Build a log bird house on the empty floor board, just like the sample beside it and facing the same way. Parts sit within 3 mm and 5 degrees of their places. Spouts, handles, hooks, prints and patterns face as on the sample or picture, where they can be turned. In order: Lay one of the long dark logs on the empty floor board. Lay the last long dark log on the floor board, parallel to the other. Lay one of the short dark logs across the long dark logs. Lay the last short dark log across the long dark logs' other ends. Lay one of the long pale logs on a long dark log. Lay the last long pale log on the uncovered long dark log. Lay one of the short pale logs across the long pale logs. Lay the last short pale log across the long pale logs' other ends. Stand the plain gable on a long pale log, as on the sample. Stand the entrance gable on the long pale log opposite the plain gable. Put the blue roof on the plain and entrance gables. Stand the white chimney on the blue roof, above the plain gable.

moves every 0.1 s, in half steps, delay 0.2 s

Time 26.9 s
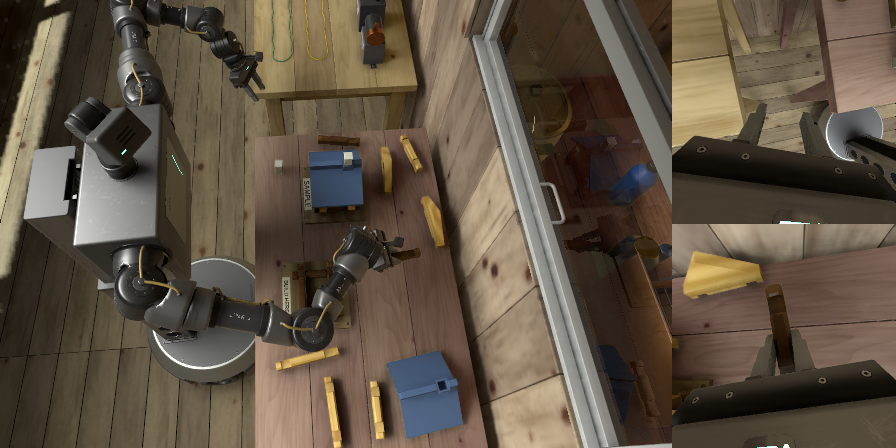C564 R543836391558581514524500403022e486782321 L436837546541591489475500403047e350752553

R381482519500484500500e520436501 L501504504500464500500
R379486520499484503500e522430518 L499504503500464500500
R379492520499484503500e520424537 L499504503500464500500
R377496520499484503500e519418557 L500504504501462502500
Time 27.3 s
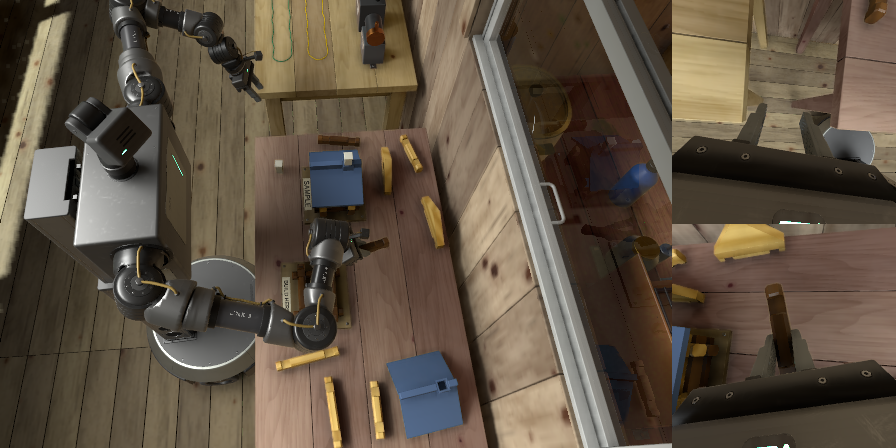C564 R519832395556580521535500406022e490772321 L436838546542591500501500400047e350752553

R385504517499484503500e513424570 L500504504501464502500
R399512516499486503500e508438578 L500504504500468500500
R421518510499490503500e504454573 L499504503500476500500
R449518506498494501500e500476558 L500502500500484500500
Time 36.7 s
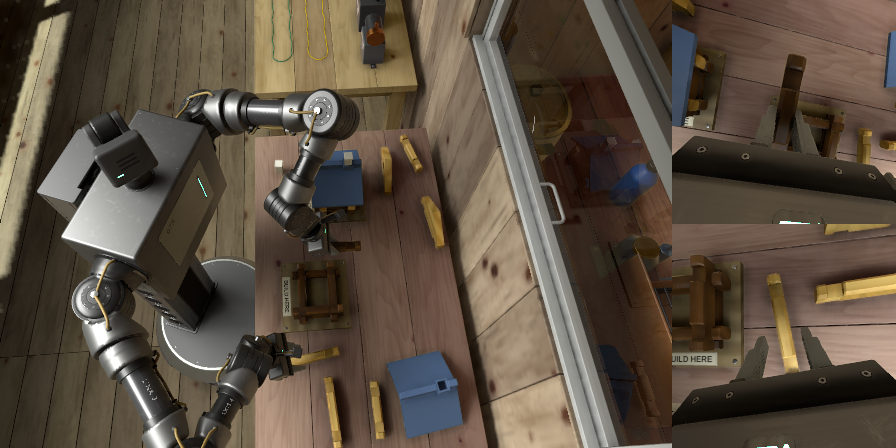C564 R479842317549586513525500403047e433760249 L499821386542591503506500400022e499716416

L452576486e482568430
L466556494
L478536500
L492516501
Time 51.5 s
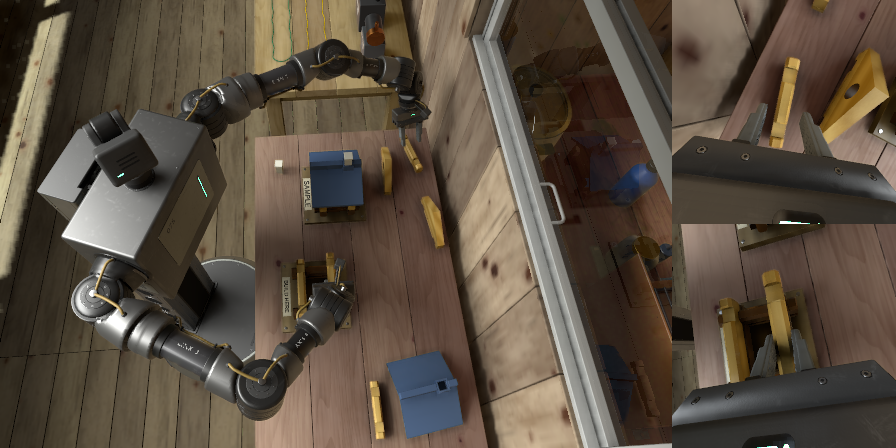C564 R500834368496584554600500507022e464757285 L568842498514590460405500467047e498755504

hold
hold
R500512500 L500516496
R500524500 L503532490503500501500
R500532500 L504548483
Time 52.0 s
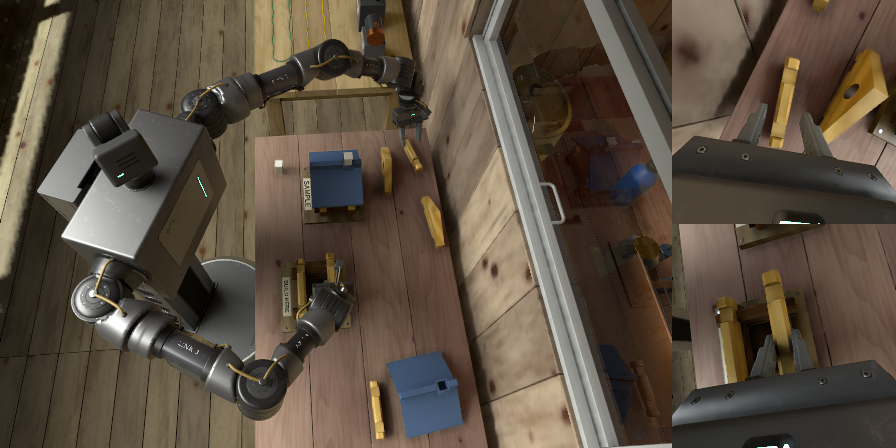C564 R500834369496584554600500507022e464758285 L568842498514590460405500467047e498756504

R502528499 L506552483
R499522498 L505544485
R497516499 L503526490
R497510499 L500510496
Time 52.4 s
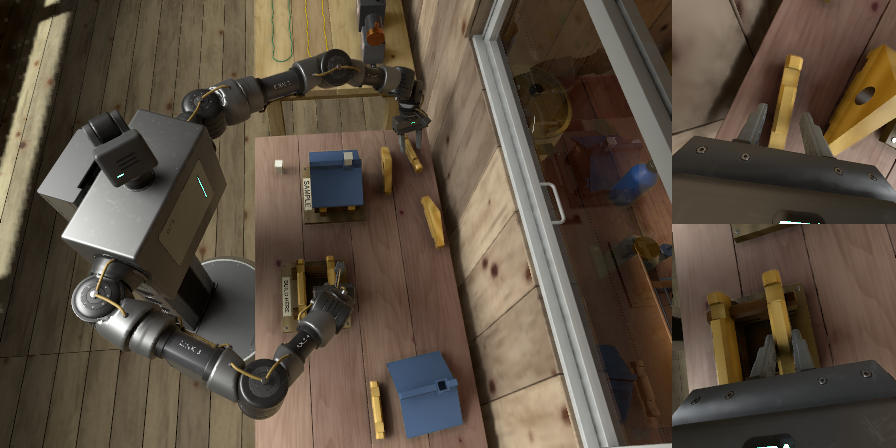C564 R500840368496584554600500507022e464761286 L569852494513591461405500467047e500763499

R500506500
L500500500
hold
hold
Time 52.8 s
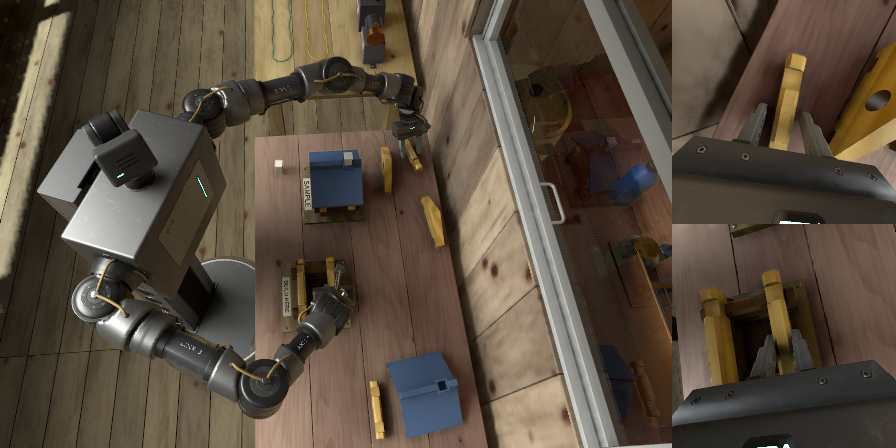C564 R500842368496584554600500507022e465762286 L569854494514591461405500467047e500764499

hold
R500502500500500500525 L500500500500500500460
L500500500500500500460
L500500500500500500460
L500500500500500500460
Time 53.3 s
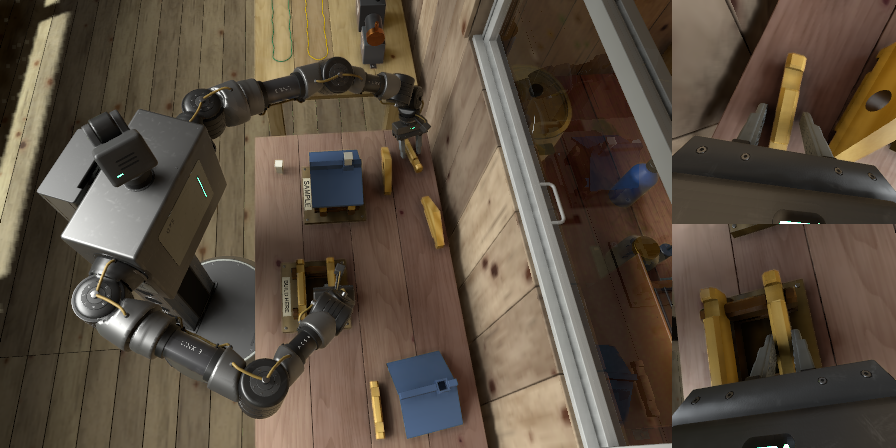C564 R500842368496584554600500507025e465762286 L569854494514591461405500467047e500764498

L498498501500500500471
hold
R499496498 L500496500
R499484496 L501484497
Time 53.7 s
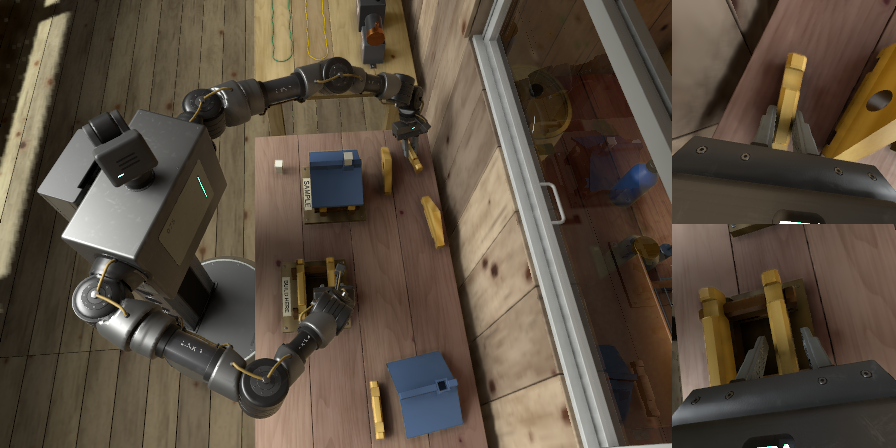C564 R500843369496584554600500508047e465763286 L569855494513591461405500467022e500764499

R502468493500504500500 L502464495500498500500
R507450485500514500500e491466476 L503434484500496500500
R511440477500526500500 L504408471500494500500
R514448469500534500500 L500396453500490500500
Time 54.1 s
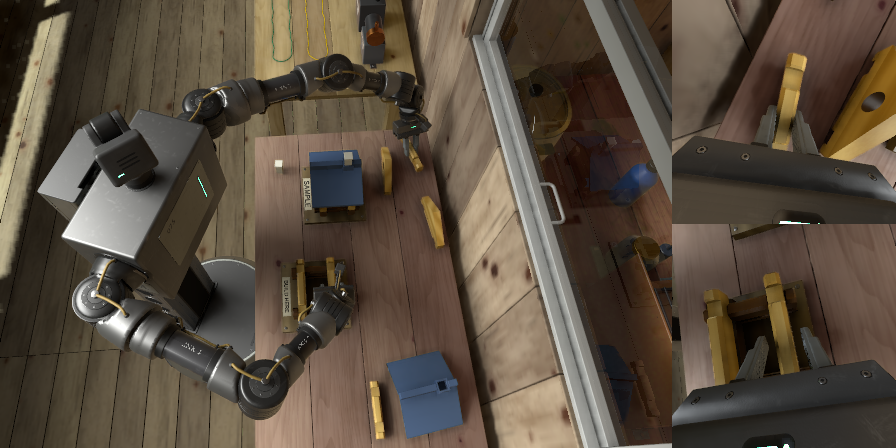C564 R501838368497584554600500505047e464759284 L569850493514591461406500466022e499758501

R516464468500538500500 L491398437500486500500
R520480467500540500500 L482410423500482500500
R520486469500540500500 L475420417498480501500
R519490470500540500500 L468432414498476501500
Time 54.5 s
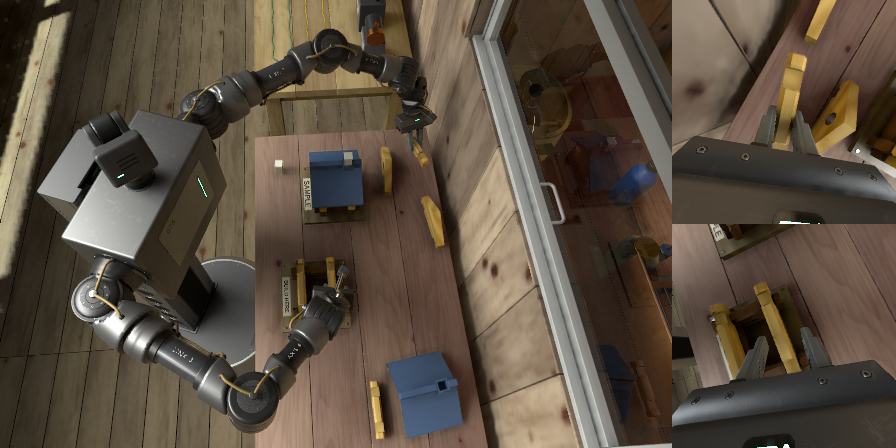C564 R504829362510584553598500481047e459755276 L569830483518591462409501459022e494744509

R517492470500542500500 L461440406498474501500
R518496468500542500500 L455450402500472500500
R518498468502540499500 L450458401500470500500e497476499
R518498468500540500500 L447468398499470503500
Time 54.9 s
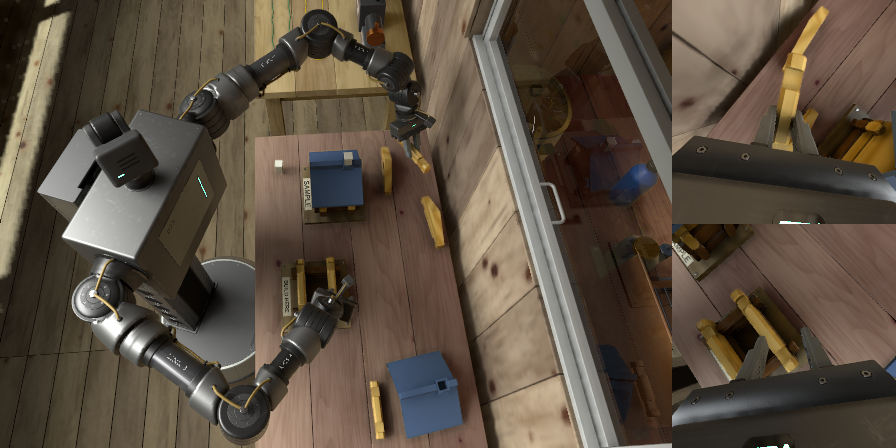C564 R508827355525584548589500454047e456756271 L562817465524591466418500443022e490739514

R518498468500540500500 L443476400498470501500
R516500468499540498500 L439482401498470501500
R516502468499540498500 L438486404498468501500
R516502468500540500500 L435492405499468503500
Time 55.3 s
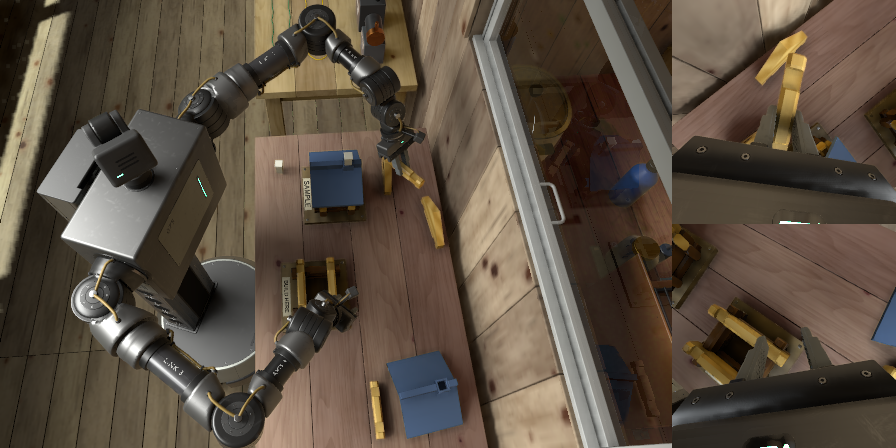C564 R511827349538584540572500430047e454757269 L551810444531591472432501427022e492735510

R518502468500540500500 L432498404501468502500e546466417
R517502466500540500500 L431502406501468502500
R515502467500540500500 L429504407500468500500
R513504467500540500500 L428510410498468501500
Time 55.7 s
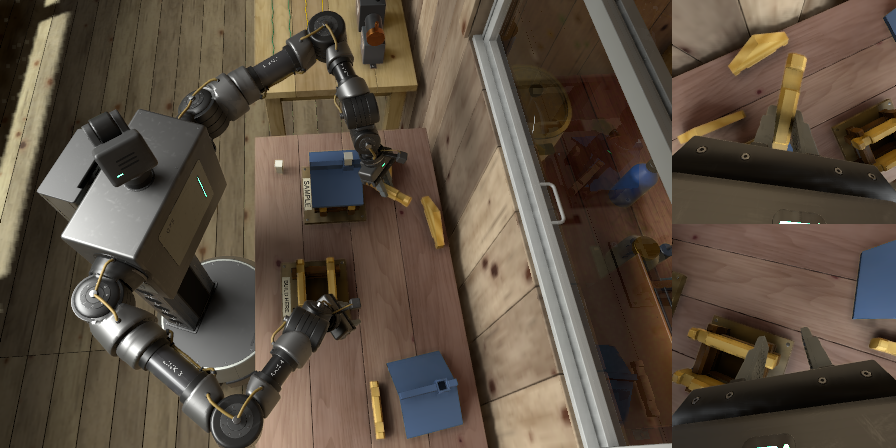C564 R515827341549584526546500411047e454757269 L535809423537591480452500412022e501729494

R513504467499542498500 L424514411499468503500e532454341
R515504467497540499500 L423518414501468502500e519444328
R515504465498540501500 L420520417500468500500e501444314
R512506463500540500500 L417528420500468500500e488466312
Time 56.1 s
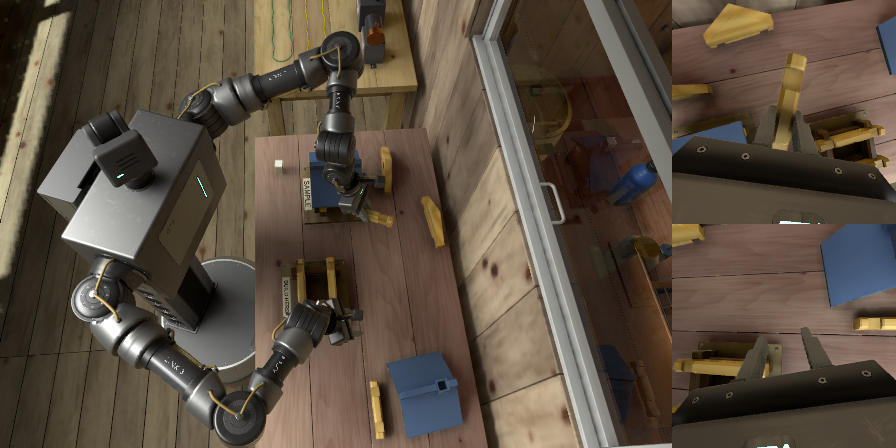C564 R518828335554583513522500403047e457756272 L522811407540591487470500405022e508721464

R511506466500540500500 L416532425500468500500e469470313
R511506468500542500500 L414538430501470502500e458490324
R511504468500542500500e521488533 L414544440501472502500e454514344
R511506468498540501500e524472536 L419550455498476501500
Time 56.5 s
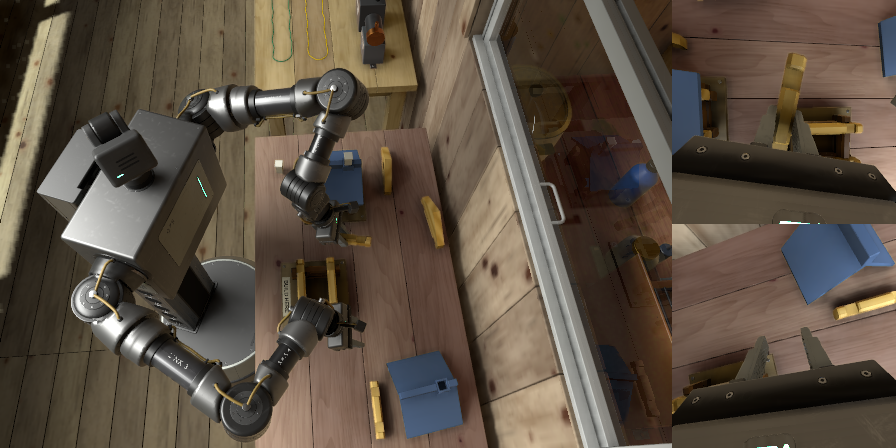C564 R520829328555584497494500400047e460756276 L506817391542591496491500400022e502715426

R511506468498540501500e526460541 L434552471498482501500
R511506468497540499500e523460545 L456544486498490501500
R511506468499540498500e526462546 L476532498
R511508468500540500500e523462549 L492516501
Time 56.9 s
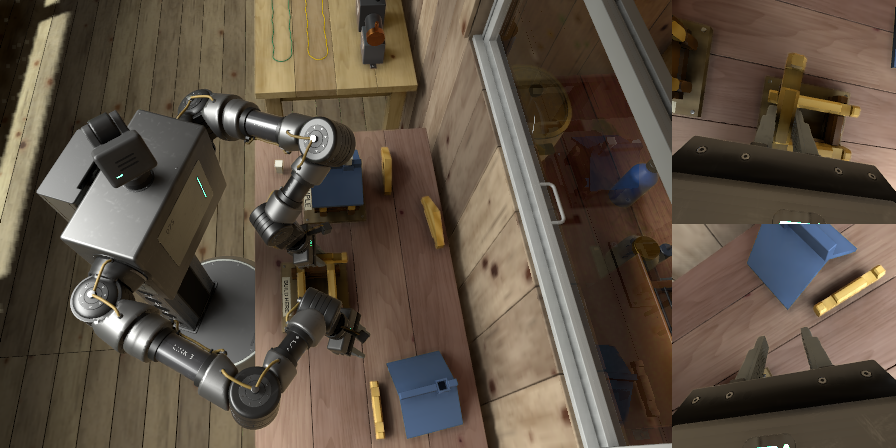C564 R523830321552583481466500406047e464749284 L490827382542591502506500400022e496723405

R510508469500542500500e521474550
R507508467500542500500e518480547
R507508467500540500500e515492541
R509508467500540500500e515498541
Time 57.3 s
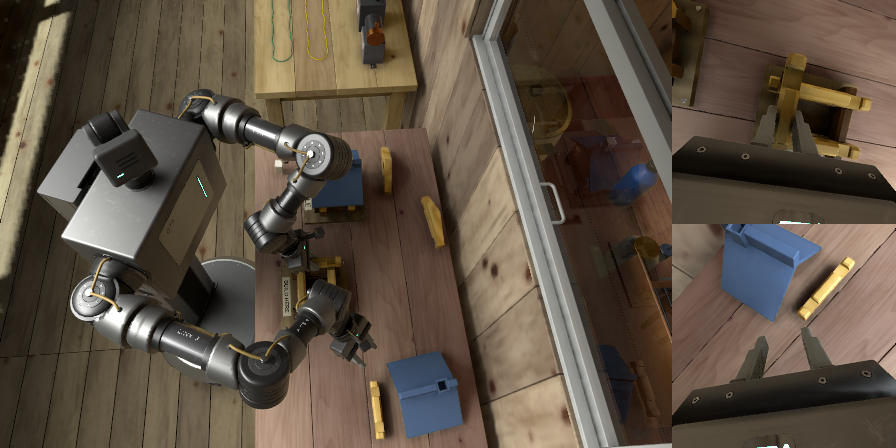C564 R525832315545583467440500420047e468743294 L489830382542591502507499400022e496725404

R509510467500540500500e514498542
R509510467498540501500
R508508469498540501500
R506512470500540500500
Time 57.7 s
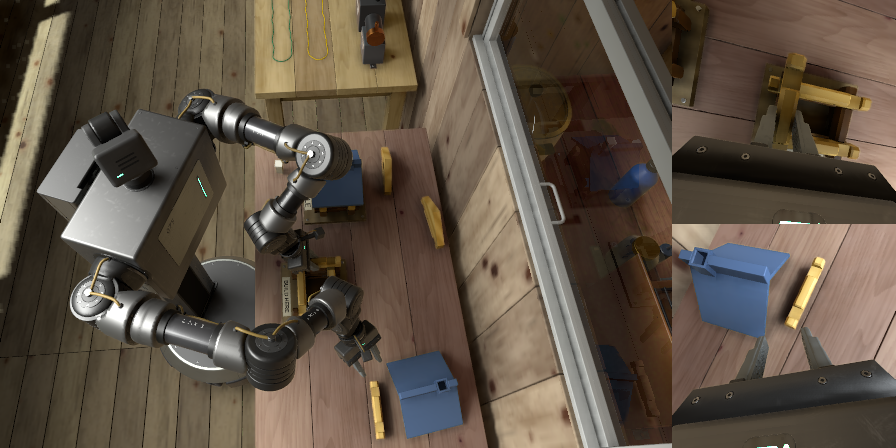C564 R527834307532583454418500443047e471743302 L489830382542591502507499400022e496725403

R508512469500540500500
R507514467500540500500
R507514467500538500500
R507516467498536501500
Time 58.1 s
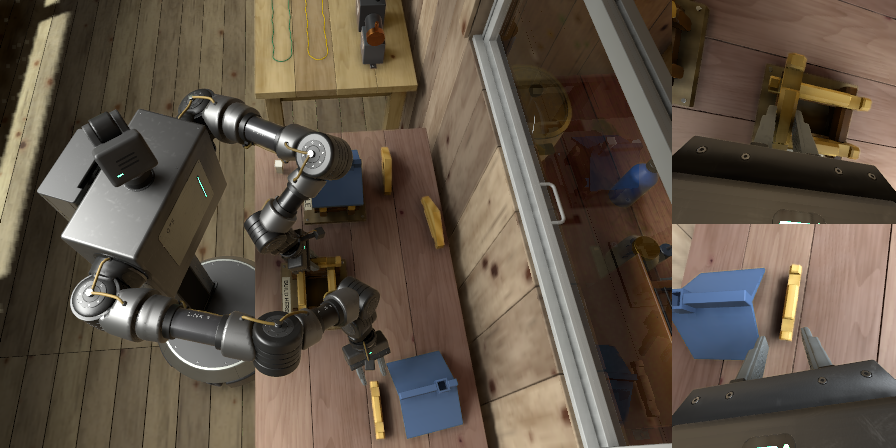C564 R529836301519583448406500465047e473750309 L489830382542591502507499400022e496725403

R507518472498532501500
R504520477499520498500
R503518480499510498500
hold
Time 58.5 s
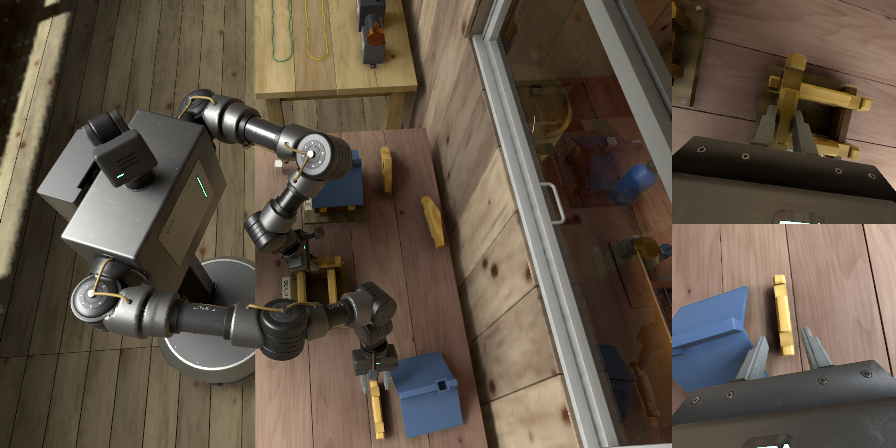C564 R530840295505583445401499489047e474758318 L489830382542591502507499400022e496725403

R500502496
hold
hold
R502516493 L499514503501498502500
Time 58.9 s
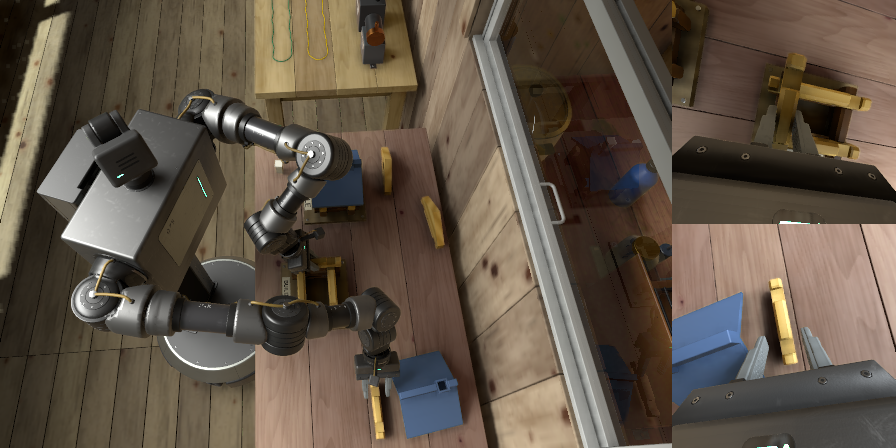C564 R530842293505583444400500491047e474760319 L489830382542591502507499400022e496725404

R502532482500502500500 L497528503
R502548476 L499534503
R503550473 L500528500
R502544478 L500522500
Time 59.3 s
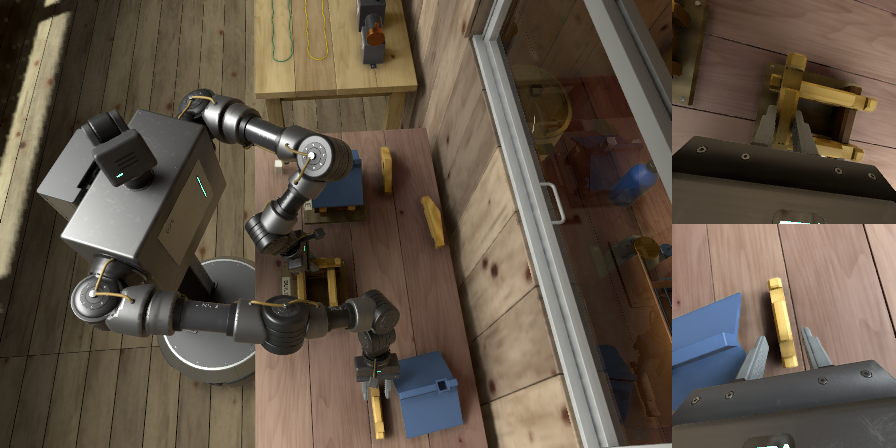C564 R530846291504583444400500492047e474765321 L488834382541591503508500400022e496729403

R501528487 L498516501
L498510501
L500506500
R502500499
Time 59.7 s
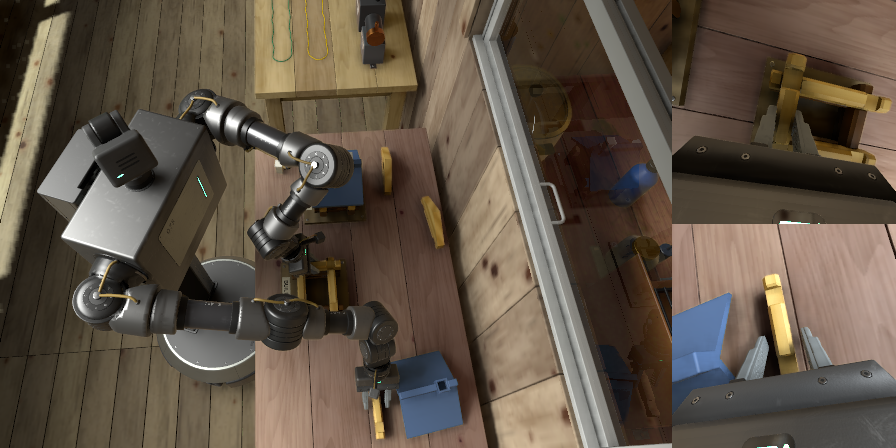C564 R531854287504583444400500492047e472773325 L488838382541591503508500400022e497733402

hold
R500500500
hold
hold
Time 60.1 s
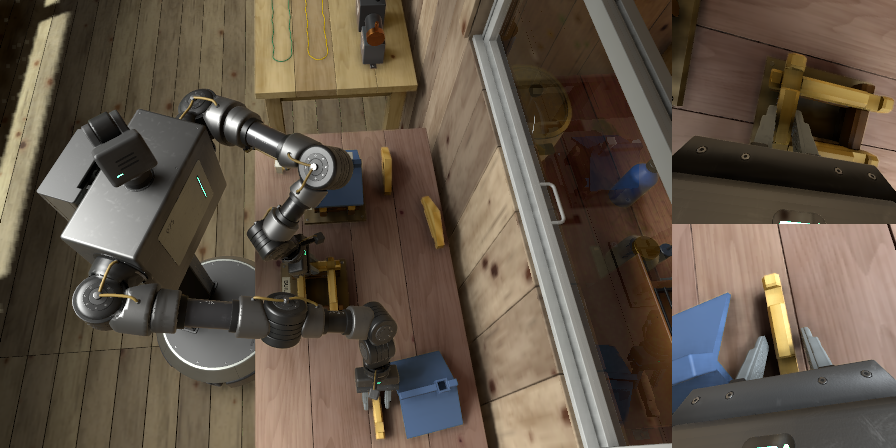C564 R531854287504583444400500492047e472774325 L488839382541591503508500400022e497733402

hold
R500500500500500500460 L500502500501500502525
R500500500500500500460
R500500500500500500460
R500500500500500500460
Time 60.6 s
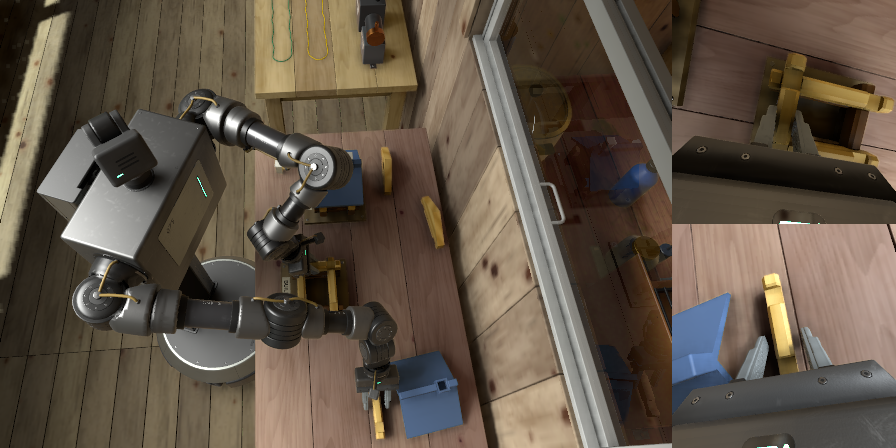C564 R531854287504583444400500492037e472774325 L488839382541591503508500400032e497733402

R500500500500500500470
hold
R500490500 L498490501
R501476502 L498476501
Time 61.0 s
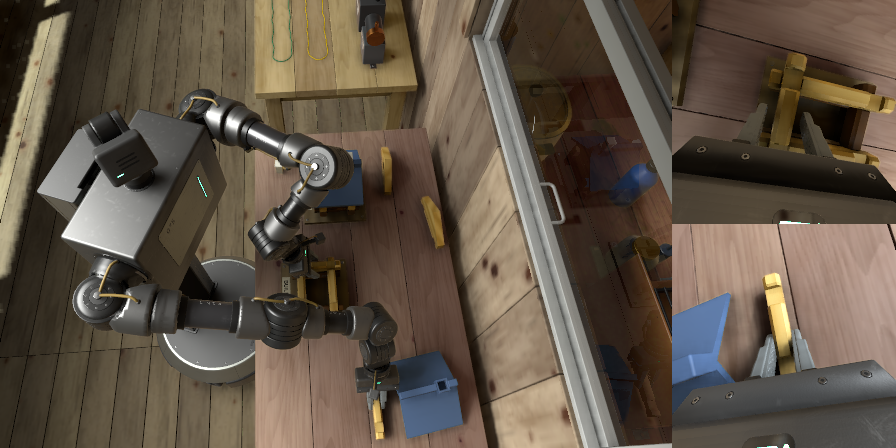C564 R531854287504583444400500492022e472773325 L488839382541591503508500400047e497733402

R494460507500494500500 L503456503499502498500
R484452519500486500500 L510440509499506498500
R481442529500478500500 L516430513501510497500
R475444541500472500500e493418436 L534428523501518497500
